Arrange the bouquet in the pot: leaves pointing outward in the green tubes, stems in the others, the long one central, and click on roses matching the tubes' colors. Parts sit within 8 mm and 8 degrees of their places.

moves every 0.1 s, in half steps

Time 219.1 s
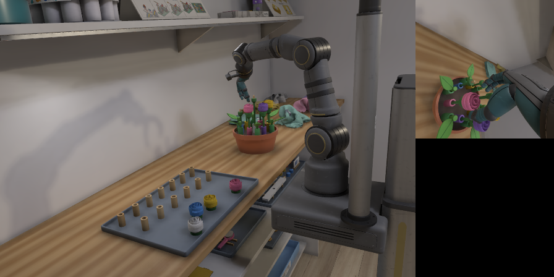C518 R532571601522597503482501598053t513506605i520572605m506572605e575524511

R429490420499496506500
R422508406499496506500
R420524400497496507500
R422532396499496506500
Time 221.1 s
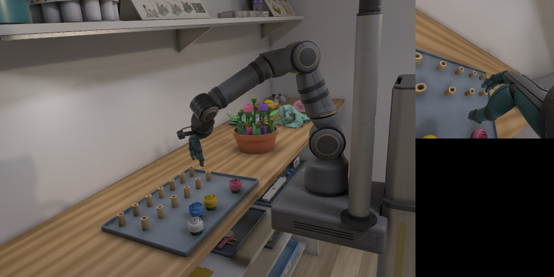C518 R484599506505600502468500595053t513506605i520572605m506572605e564525500

R485536381497496507500
R489534388497496507500
R493532400
R495530413498496504500
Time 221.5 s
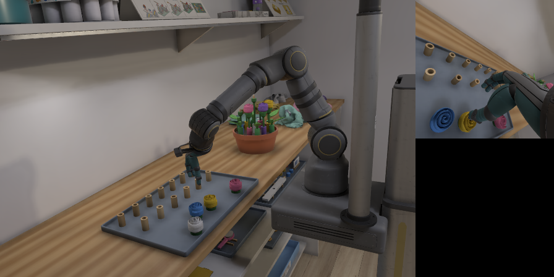C518 R481606484501600501466500594053t513506605i520572605m506572605e555529498

R498528431
R498524445
R501522463
R501518477498500501500
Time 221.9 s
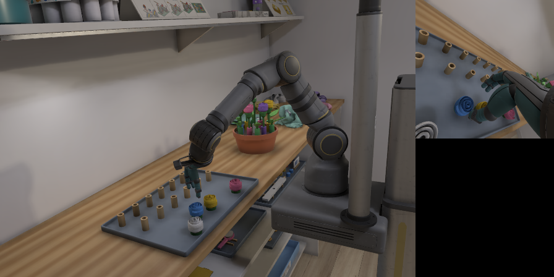C518 R481610474500600500465500594053t513506605i520572605m506572605e549532495

R500516490
R499514498
R500512503
R500510503
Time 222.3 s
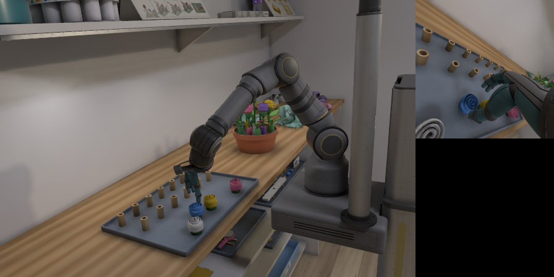C518 R481613473500600500465500594053t513506605i520572605m506572605e548533495

R501508502
R501506502
R500504503
R500502503
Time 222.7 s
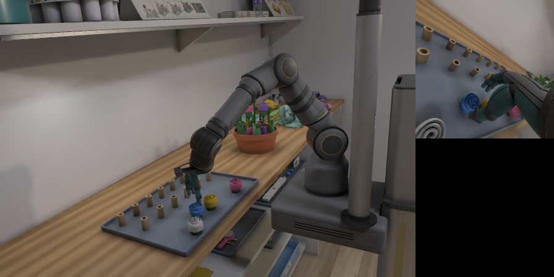C518 R481614473500600500465500594053t513506605i520572605m506572605e547533495

R500502503
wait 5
R502498503
hold
hold
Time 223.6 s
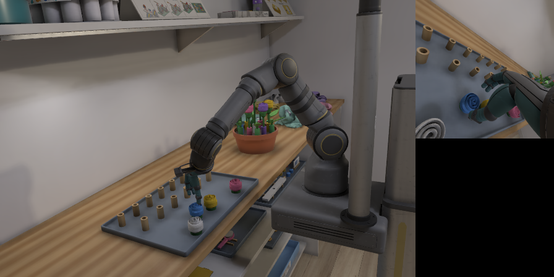C518 R481614473500600500465500594053t513506605i520572605m506572605e547533495

hold
R500510503
R500522503
R500534503
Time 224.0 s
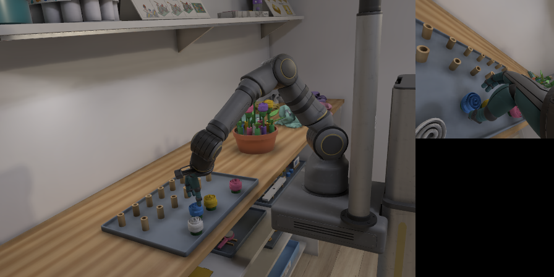C518 R481617473500600500465500594053t513506605i520572605m506572605e547534495

R500536503
R501532504
R501526502t500503500i500497500m500497500
R501516502t500505500i500495500m500495500
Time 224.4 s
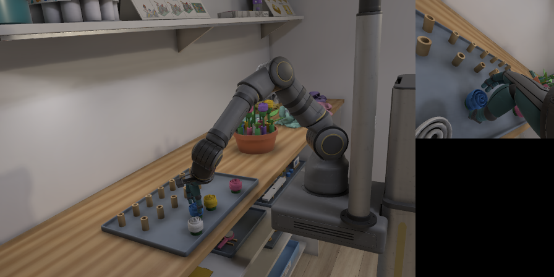C518 R481622473500600500465500594051t513507605i520571605m506571605e544535494

R501508502t500505500i500495500m500495500
Rt500505500i500495500m500495500
Rt500504500i500495500m500495500
R500500503t500504500i500495500m500495500
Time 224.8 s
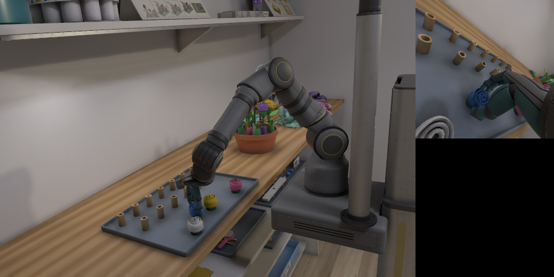C518 R481623473500600500465500594041t513512605i520565605m506565605e544536494

Rt500499500i500501500m500495500
Rt500506499i500498499m500498499
Rt501519497i499492499m500493498
Rt502531492i498486498m499488496
Rt502524494i499488498m499489497
Rt502521495i499489498m500490497
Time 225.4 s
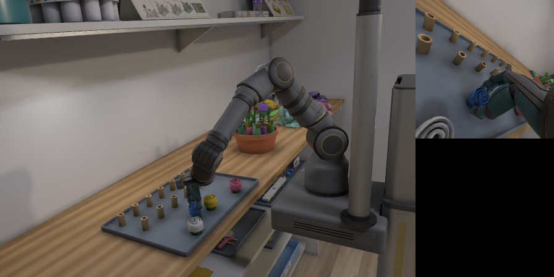C518 R481623473500600500465500594037t513515604i520564605m505563605e544536494

R501496502
R501480504t502521495i499488498
R500460510
R499438533500504500500t502523495m499489497
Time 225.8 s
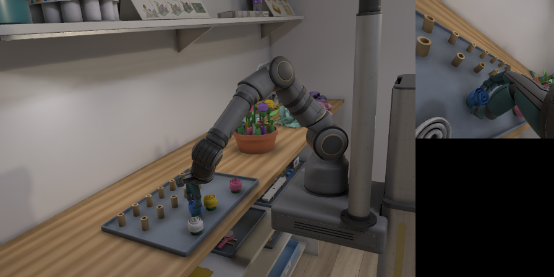C518 R481620474500600500465500594037t513514604i521564605m506563605e545535494

R498426560499506498500t502523494i498487497
R497424590499510498500t502524494m500488496
R498432612500512500500m500488496
R500444625500512500500t502525493
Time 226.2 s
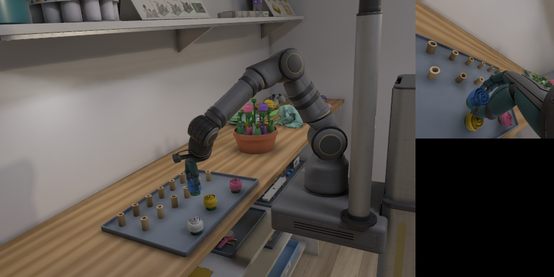C518 R480608486500600499470501595036t513514604i520564605m505563605e553530498

R503454630500512500500t502526493i498487497
R505460633500512500500t502527492i498486497m500488496
R511462634500514500500m500487496
R514464634500514500500t503528492
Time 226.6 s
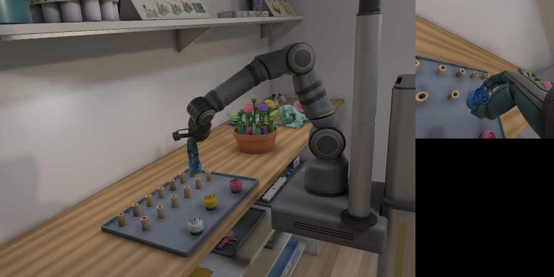C518 R481601509500600499477501597036t513514604i520564605m505563605e562526501

R518464634502514499500i498485497
R520464633502512499500t503529492m500486496
R524464632500512500500t503530491
R529464631500512500500i498484496m500486495
